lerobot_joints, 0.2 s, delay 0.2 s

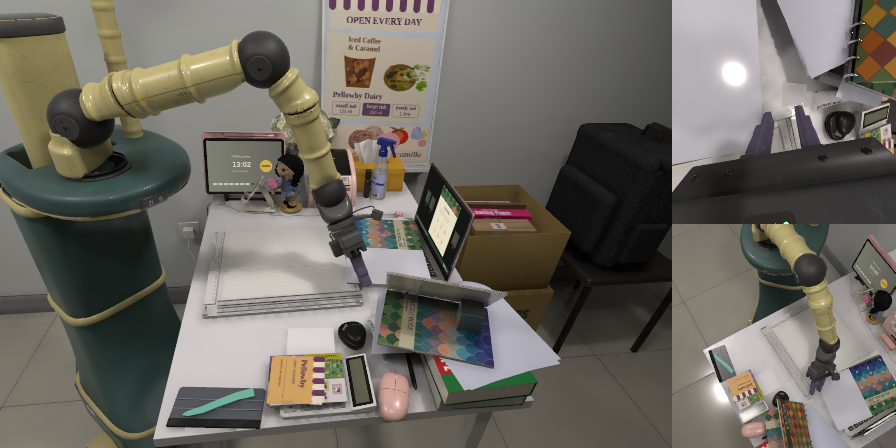R joints -36 65 6 97 -107 30 -92, 569 308 45, 57 -7 -82, 63 -60 49, 30. Torso joints 724. Camera 933 -326 670, -49 68 -55, 79 61 5
{"j1.pos": -36.2, "j2.pos": 65.4, "j3.pos": 5.6, "j4.pos": 96.8, "j5.pos": -106.7, "j6.pos": 29.8, "j7.pos": -92.3, "grip.pos": 27, "t1.pos": 724.2}

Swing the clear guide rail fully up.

{"j1.pos": -35.8, "j2.pos": 68.2, "j3.pos": 5.1, "j4.pos": 93.3, "j5.pos": -106.7, "j6.pos": 29.0, "j7.pos": -93.1, "grip.pos": 27, "t1.pos": 724.2}
